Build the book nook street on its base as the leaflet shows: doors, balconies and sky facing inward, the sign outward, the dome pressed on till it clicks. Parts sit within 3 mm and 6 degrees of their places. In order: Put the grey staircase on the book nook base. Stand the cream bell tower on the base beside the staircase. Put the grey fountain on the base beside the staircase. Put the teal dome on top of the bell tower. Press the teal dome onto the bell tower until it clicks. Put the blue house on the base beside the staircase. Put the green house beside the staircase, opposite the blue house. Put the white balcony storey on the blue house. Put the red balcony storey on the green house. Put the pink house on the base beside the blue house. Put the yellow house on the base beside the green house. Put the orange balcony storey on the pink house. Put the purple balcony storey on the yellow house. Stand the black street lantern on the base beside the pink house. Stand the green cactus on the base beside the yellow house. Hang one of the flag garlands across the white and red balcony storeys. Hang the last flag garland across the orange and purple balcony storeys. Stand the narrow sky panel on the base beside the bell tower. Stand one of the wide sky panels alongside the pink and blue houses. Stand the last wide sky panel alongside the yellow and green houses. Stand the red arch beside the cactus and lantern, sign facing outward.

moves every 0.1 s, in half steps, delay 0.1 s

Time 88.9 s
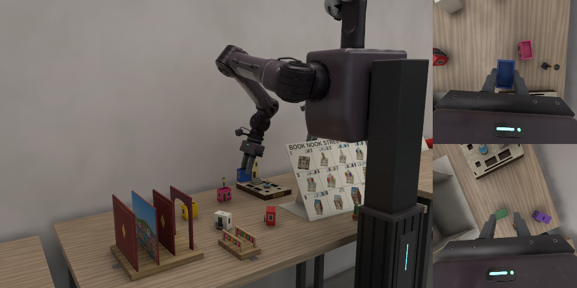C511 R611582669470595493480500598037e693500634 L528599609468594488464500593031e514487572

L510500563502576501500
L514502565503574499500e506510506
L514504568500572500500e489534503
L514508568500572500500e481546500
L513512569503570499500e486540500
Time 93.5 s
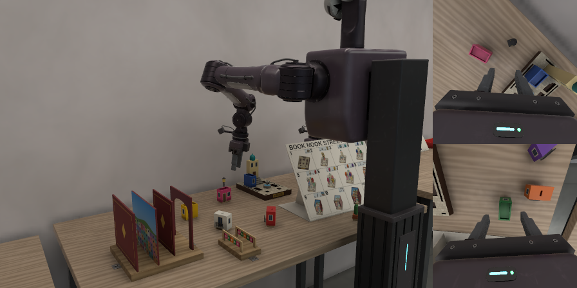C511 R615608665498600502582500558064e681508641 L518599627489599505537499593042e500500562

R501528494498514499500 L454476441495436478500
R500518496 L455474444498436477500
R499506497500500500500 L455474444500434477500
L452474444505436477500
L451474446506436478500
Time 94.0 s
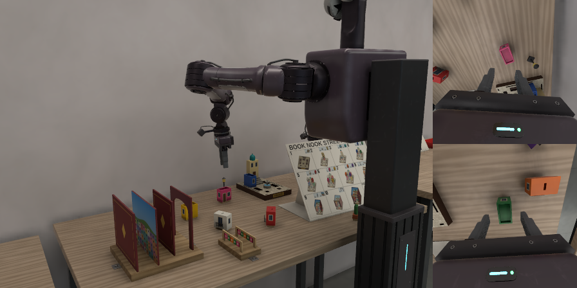C511 R615613664500600500587500549064e678511642 L506592612509600502475500597042e488500543

L449472445510438480500
L448470444511442483500
L448470447511450486500e490500402
Re491498504 L456474454509462489500
L466482465506474494500e501500444
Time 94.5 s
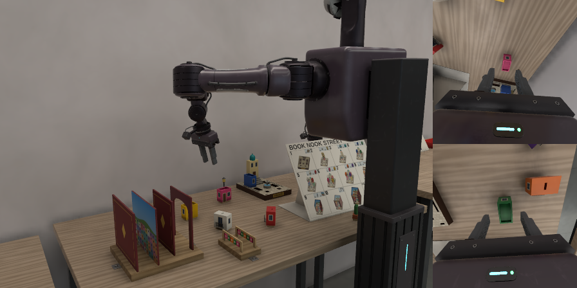C511 R615613664500600500587500549064e677510642 L491584597519596520429500570042e481503513

L477488476502484497500
L487488490501492498500
L497498493
L502500497500500500500
hold
L501498498
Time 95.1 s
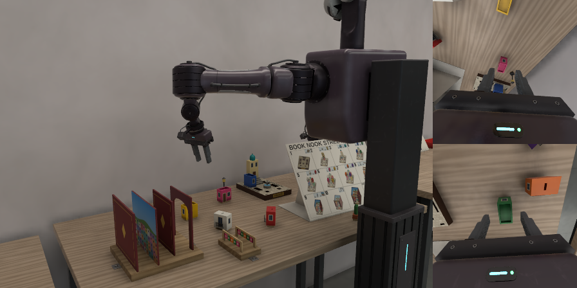C511 R615613664500600500587500549064e678511642 L487582593519595524421500562042e481503503

R501512498500500500488
R503538499
R503550499
R503540499
R503524499
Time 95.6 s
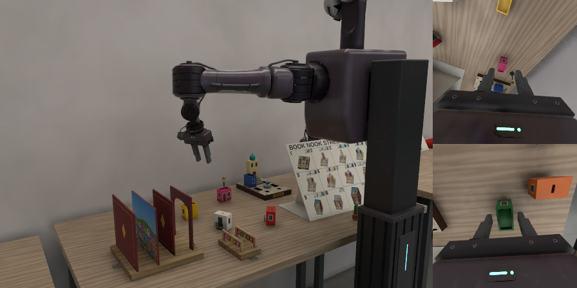C511 R615621664500600500587500549052e676514642 L486582593519595524422500562042e481503503

hold
hold
R500498500502502501460
R500498500500502500460
R501498498500500500460
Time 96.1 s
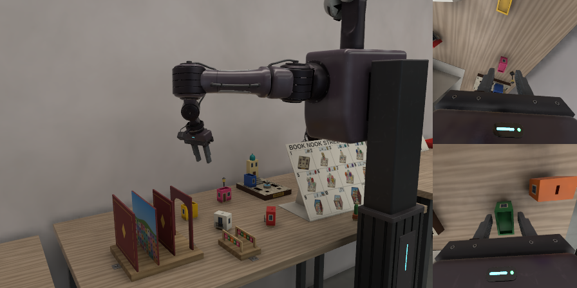C511 R615623664500600500588500548052e675515642 L487582593519595524422500562042e481503503

hold
R501498498500500500460
R503498499500500500465
hold
hold
hold
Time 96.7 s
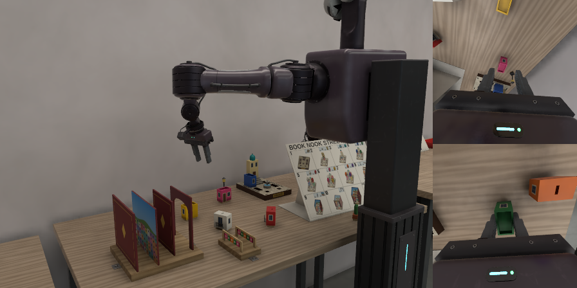C511 R615623664500600500587500548031e675515642 L487582593519595524422500562042e481503503

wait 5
R501500498
hold
R503500499
hold
hold
R501486498
R498472499
R487460499
R470456495
R441460492501498498500e447486517
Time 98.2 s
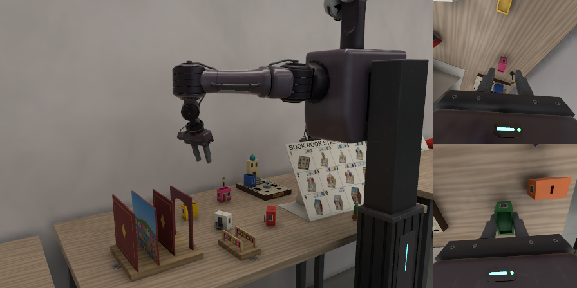C511 R613617664500600500588500548031e675513642 L487582593519595524422500562042e481503503

R416470491
R395482491500498500500
R383490488
R378494488500498500500
R380498489502496501500e375506493
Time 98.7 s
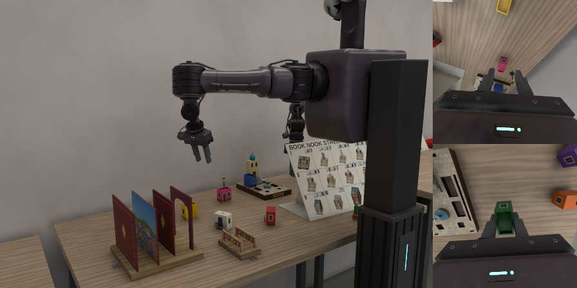C511 R590612663500600500587500550031e655513646 L486582593519595524422500562042e481503503

R391498489
R408498490
R434500492
R457502497
R479510499
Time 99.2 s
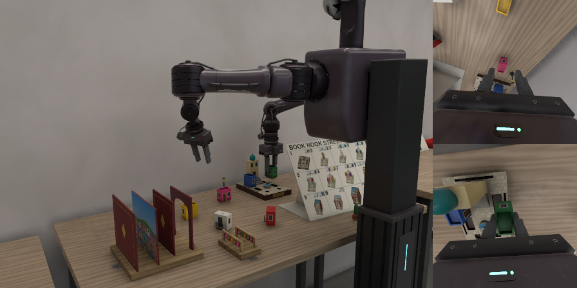C511 R561612660500600500586499551031e626515641 L486582593519595524422500562042e481502503

R497516498500498500500
R504512498
hold
R503498499
hold
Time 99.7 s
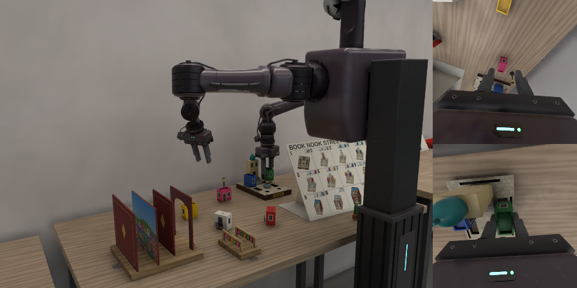C511 R559615660501600500586499552031e624517640 L486582593519595524422500562042e481502503

hold
R500500500
R499502502
R497504501
R496504502
R500506500
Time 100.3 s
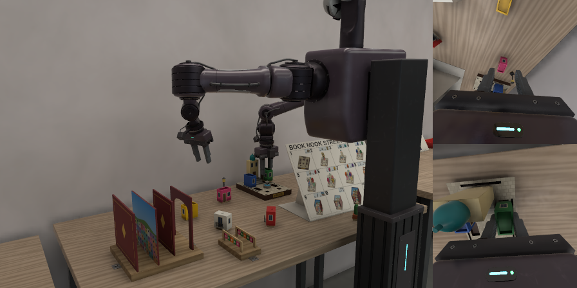C511 R558615661501600500586499552031e623517640 L486582593519595524422500562042e481502503

R503510499
R503512499
R503512499
hold
R504502498
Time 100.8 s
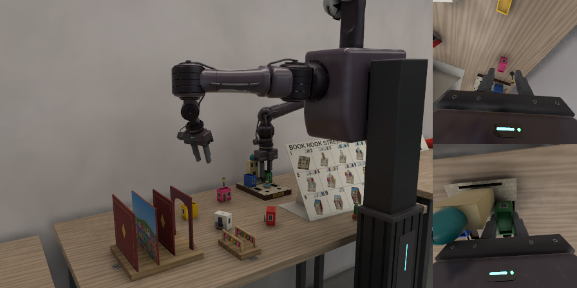C511 R557619661501600500586499552031e621519639 L486582593519595524422500562042e481502503

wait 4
R506498499
R506500499
hold
R506500499
hold
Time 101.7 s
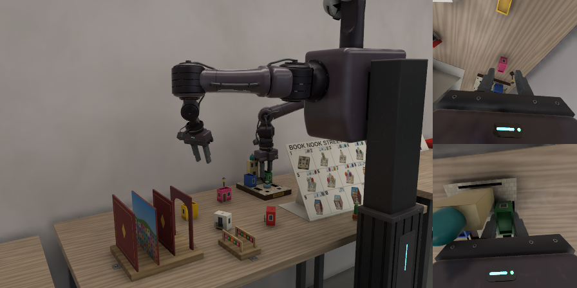C511 R557619661500600500586500552031e622519639 L486582593519595524422500562042e481502503

hold
R506500499500500500511
hold
hold
hold
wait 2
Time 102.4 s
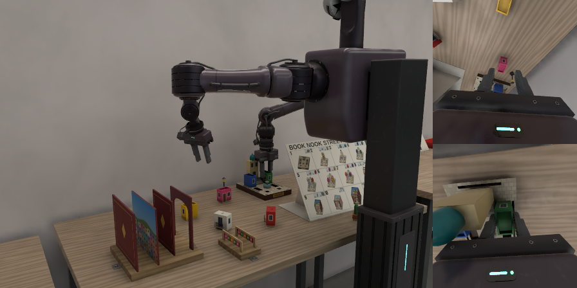C511 R558619661500600500586500552042e622519639 L486582593519595524422500562042e481502503

R501490498 L504500493500502500522
R503480499 L508506484500506500500
R504468498 L516516467498516503500
R504456498 L521524452497530505500
R506454499 L526530439493544507500
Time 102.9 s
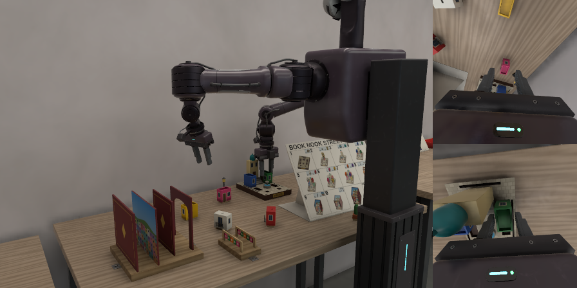C511 R558615661500600500586500552042e623517640 L488584589520595522425500567042e482503501

R515460498500498500500e514476508 L528534432494554510500
R533464497502490501500e535474515 L527534434493562512500
R556462497503480502500e560472521 L524534435494566513500
R572460498506470506500 L525532438496568514500
R582458497507460507500 L525532438498568515500
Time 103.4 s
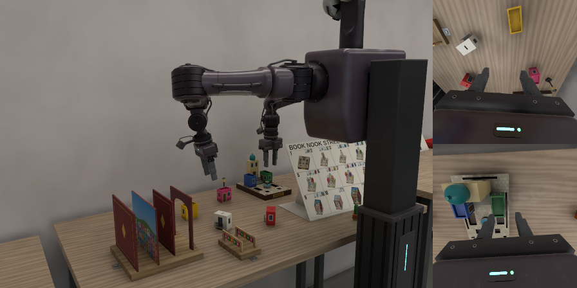C511 R566603661499600503579500561042e639508645 L494594570517598505475499597064e483504496

R585458496508452510500 L523532437499568513500
R580456496507446511500 L520532437500566514500
R579458495507446511500 L522536438503562514500
R576458495506446513500 L522536441504556512500
R577458494504444512500 L519536446504546509500
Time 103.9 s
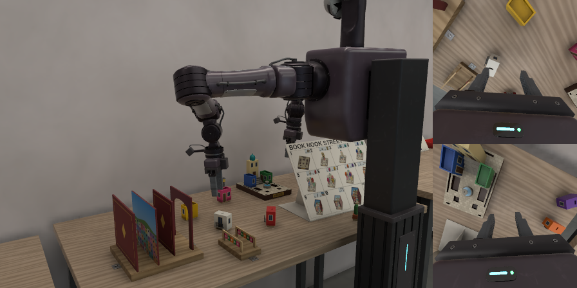C511 R588592659486599507543500591042e672502644 L500604553505600499537500593064e485506486

R577456494503446511500 L516532458503534507500
R580458493502448513500 L511530474502522504500
R580458493500450512500 L505526489
R575460492500458512500 L502518497
R565466493499468509500
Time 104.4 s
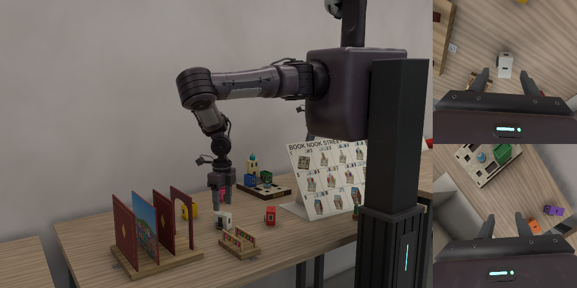C511 R608581658473596500499500600042e694501633 L503612545500600500557500582064e487507482

R550474496500478504500 L500500500
R531482496499488502500
R517490496500494500500
R507494497
hold
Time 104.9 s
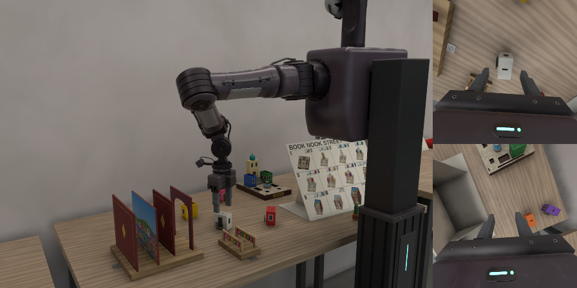C511 R619575657469595494480500598042e704502625 L503613546500600500557500582064e487507483

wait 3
R501500498
hold
L503500499
hold
L501498498
hold
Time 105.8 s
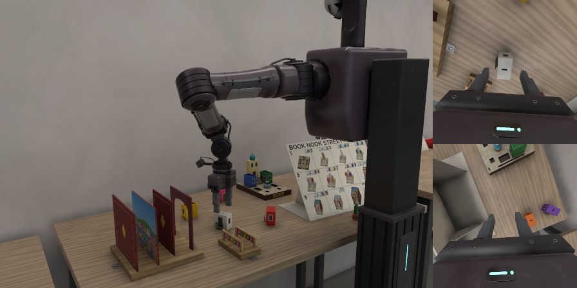C511 R619575657469595494480500598042e704502625 L503613546500600500557500582064e487507483

R499498497 L500502500502500501488
L500524500
L499546497500500500500
L499544497
L499530497
L501514498
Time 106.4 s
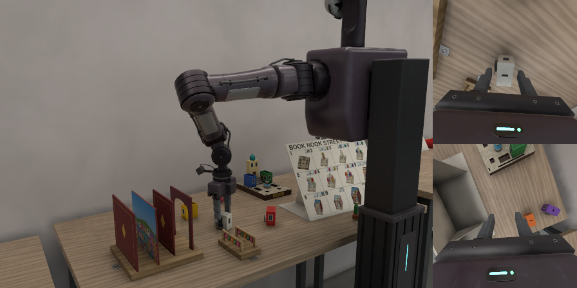C511 R619575657469595494480500598042e704502625 L503621546500600500557500582052e485509486

L502504497
R503498499
L501498498500500500460
L500498500500500500460
L500500500500500500460
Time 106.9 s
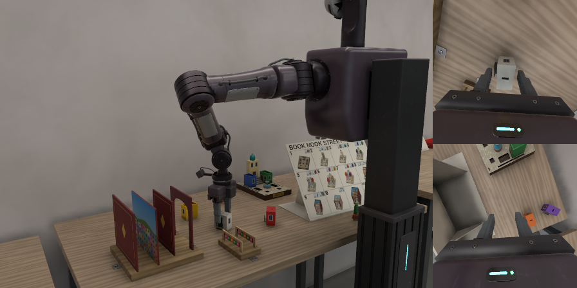C511 R619575657469595494480500598042e704502625 L503623546500600500557500582052e485510487

hold
hold
L501498498500500500460
L501498498500500500468
hold
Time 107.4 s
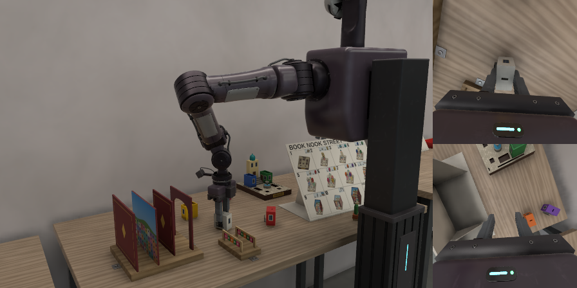C511 R619575657469595494480500598042e704502625 L503623546500600500557500582032e485510487

hold
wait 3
L501484498
L501468498500496500500
L502448504500486500500
L508430514500476500500
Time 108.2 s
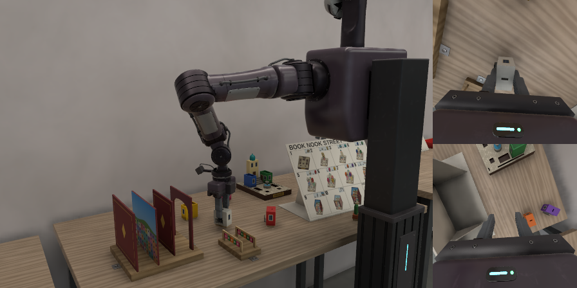C511 R619575657469595494480500598042e704502625 L503618546500600500555500584031e486509486

L514424534500464500500
L518430554500452500500
L522444570500444500500e475488579
Re497496501 L525460577498442499500
L526474580498440499500
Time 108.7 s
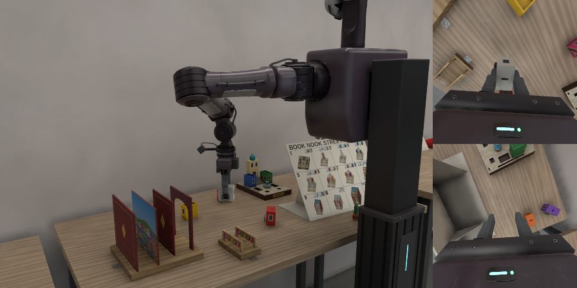C511 R619575657470595494480500598042e704502625 L507601560500600501516499599031e483506492

L529484579500436500500
L528490576500436500500
L528494576500434500500e501498593
Re496494502 L527498578502432501500e509486595
L525498577502434501500e513486588
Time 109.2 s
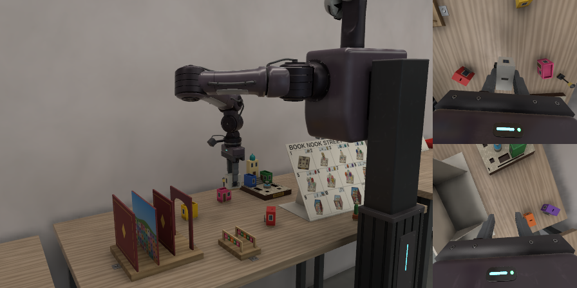C511 R619575657470595494480500598042e704501625 L515597582500600500456500590031e481505519

Re495504504 L524498576501434498500e518496582
L525498574501432498500e527490582
L525498574502432501500e529494579
L525498574502434501500e532494574
L526500575501434498500e537494573
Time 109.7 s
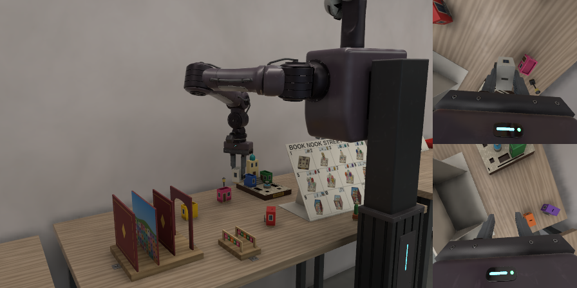C511 R619575657469595494480500598042e704501625 L522597603500600500411500546031e487502541

L525498577501436498500e547494576
L526496580500436500500e549492573
L525498581502438501500e556506572
L527498582502440501500e558516566
Re494496506 L528498583501444498500e571506568
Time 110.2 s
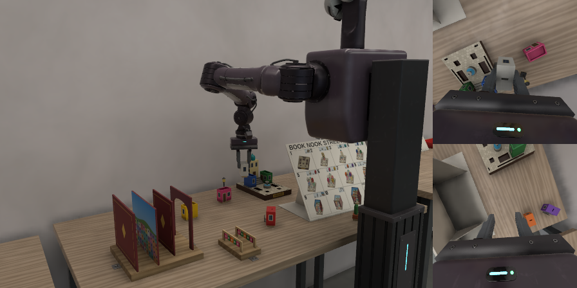C511 R619575657469595494480500598042e704502625 L529597626500600500401500487031e499501561

L527498582500452500500e580508568
L523496577502460501500e581512559
L519502557502470501500
L514502539503482499500
L507510519503492499500
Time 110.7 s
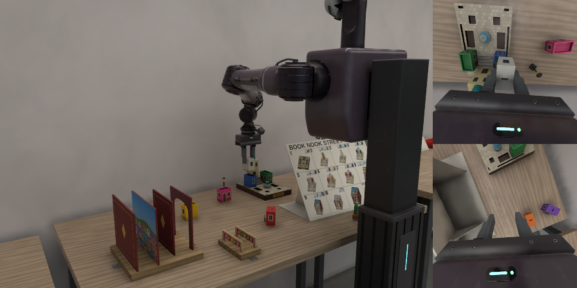C511 R620575657469595494480500598042e704501625 L535598647500600500413500450031e518503577

R498498496500500500500 L501516503
R498498496
L499502494500500500500
hold
hold
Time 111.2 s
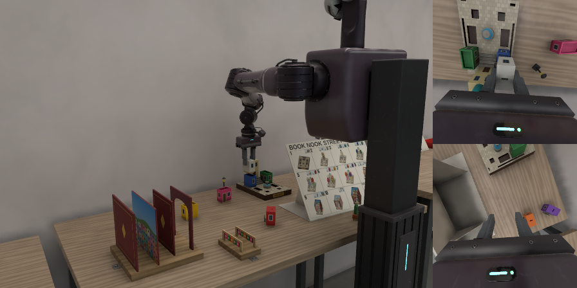C511 R619575657469595494480500598042e704501625 L536600648500600500414500448031e521506579

hold
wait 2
L499498494
hold
L499498494
hold
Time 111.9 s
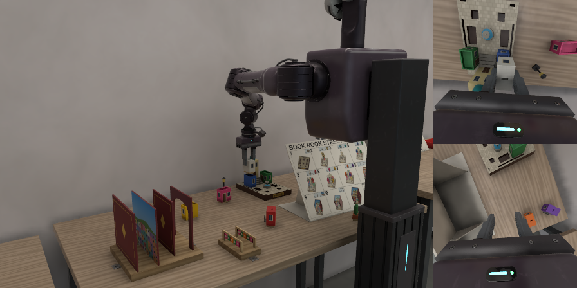C511 R619575657469595494480500598042e704501625 L536600648500600500414500449031e521506579

hold
L501502498
L506506499
L508508498
L507508497
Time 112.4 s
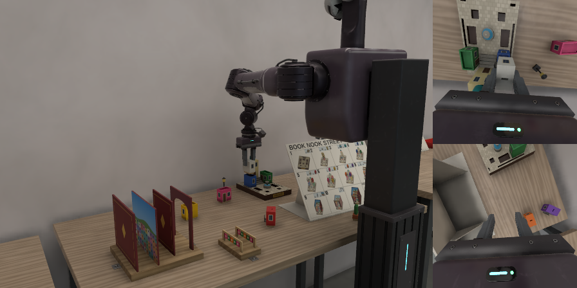C511 R619575657469595494480500598042e704501625 L536601648500600500414500448031e522507579

L504510498
L499512497
L499512494
L500512496
L500508496
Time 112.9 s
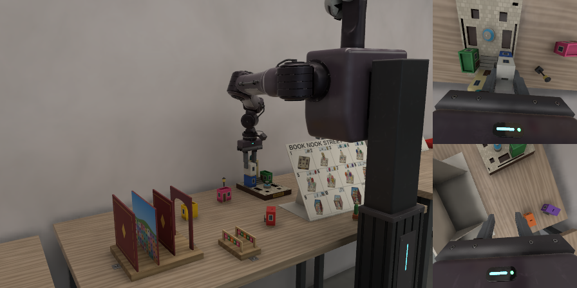C511 R619575657469595494480500598042e704501625 L537604649500600500414500448031e523509580

hold
hold
L499502497500498500511
hold
hold
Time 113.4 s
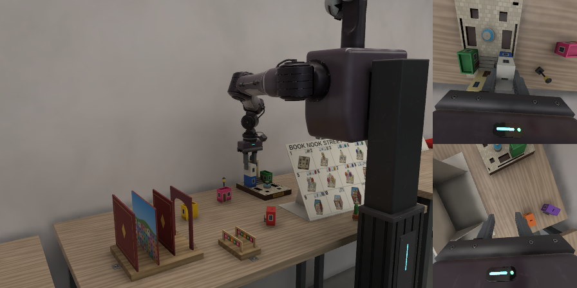C511 R619575657469595494480500598042e704501625 L537605649500600500415500448031e524509580

hold
hold
hold
R500490496500498500522 L500490496
R499478494 L499478494
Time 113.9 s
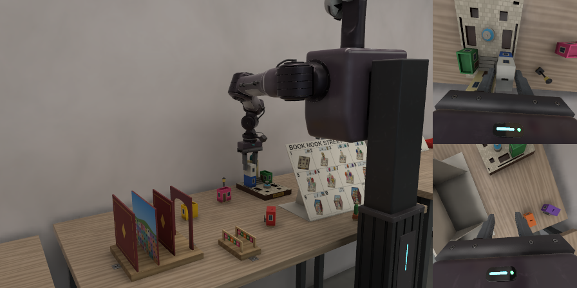C511 R619575657469595494480500598042e704501625 L537606649500600500415500448042e524510580

R494462487501494498500 L499468494
R485450474500488496500 L499460494
R471446459501482494500 L491460485500504500500
R457450440501476494500 L477466472502510501500
R446460424503470492500e451460533 L460474454504518500500
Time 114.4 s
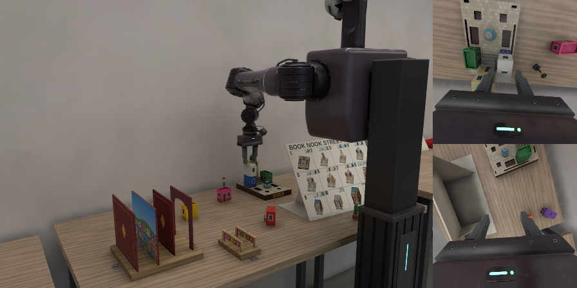C511 R616565652472596492471500596064e702498627 L537598648499600500414500449042e521505578

R439472415504464490500e440438533 L444476439508528503500e425468446
R437482412505462491500e430426530 L435478429510536504500e423466431
R438490410505460491500e419422525 L437480428510544504500e425470423
R442496412505458491500e408432523 L438480429511548502500e432476416
R442498415507458493500e397448521 L441482433513550501500e438480410
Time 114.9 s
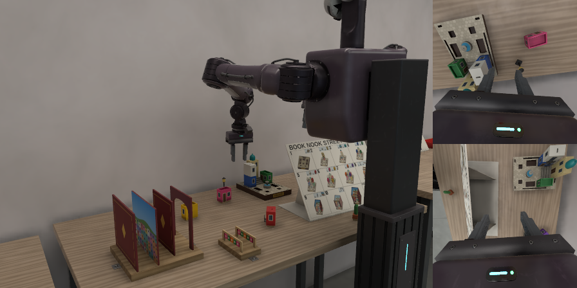C511 R600558630484598488441500581064e685482635 L522591632498600508403500476042e500496561

R439498415509458494500e388458518 L441482435513550501500
R439500415509456494500e382462509 L442482434512550500500
R438500414508458495500e379466498 L442484431513550498500
R438500414508460495500e376472487 L442484431512550496500
R436502413509462496500e375476477 L442482431512548496500
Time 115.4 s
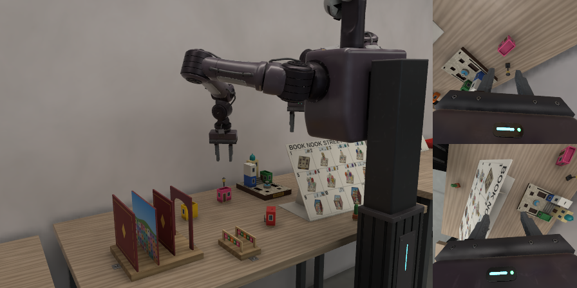C511 R583558608495600492414500551064e654469638 L505587614504598520403500523042e485492533

R437504416508466498500e380482466 L443482429509544496500
R444508423506472499500e395488461 L447482434508536495500
R456512435506480499500 L457484445505528496500
R469514455504486500500 L468488461504518498500
R484516476502492501500 L481492474503510499500e500516477
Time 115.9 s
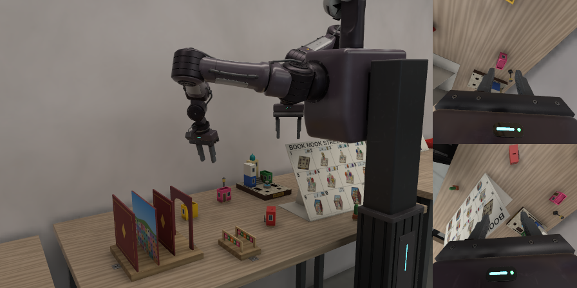C511 R566560586500600499403500524064e624464628 L490583596517595525418500557042e482493508

R495514490499496502500 L492496486500506500500e499512490
L499498494e499506502
hold
hold
hold
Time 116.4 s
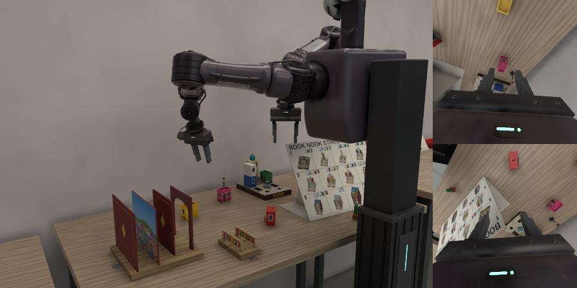C511 R564563583500600499402500520064e619465626 L487582593520595524421500562042e482495504

hold
hold
L506498501
hold
hold
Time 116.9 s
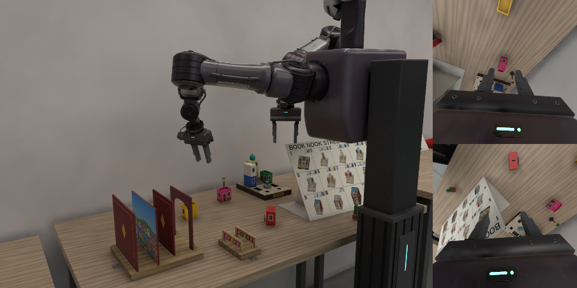C511 R564563583500600499402500520064e619465626 L487582593519595524421500562042e482495504

L503496499
hold
L503498499 B500501500
B496507500
B489519500
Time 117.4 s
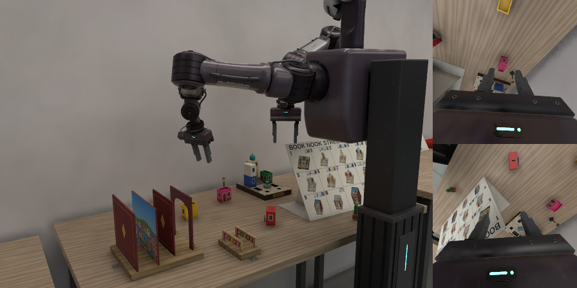C511 R564563583500600499402500520064e618465626 L487582593519595524421500562042e482495504

B483532500
B478541500
B476545500
B476544500
B480537500
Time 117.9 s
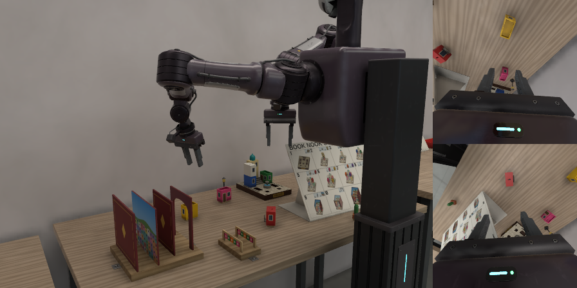C511 R554563565500600500402500520064e608465609 L477582575519595524421500562042e472495486

L508498510499500502500 B485527500
B493514500
hold
L505498503
hold
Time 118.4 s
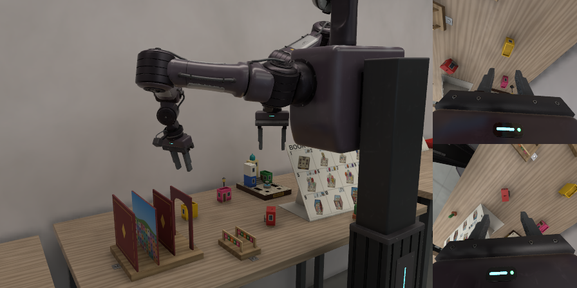C511 R547563553500600500402500520064e602466597 L470582563519595524421500562042e465495476

hold
hold
hold
hold
hold
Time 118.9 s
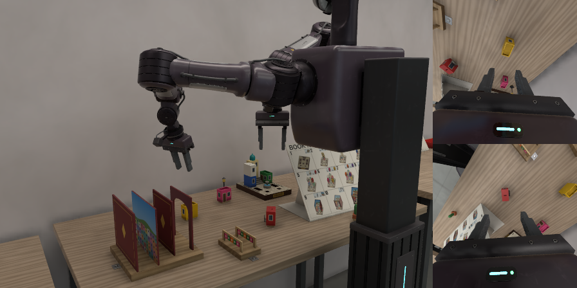C511 R547563553500600500402500520064e601465597 L470582563519595524421500561042e465495475

hold
R503502499
R502512497
R502528497
R501554498
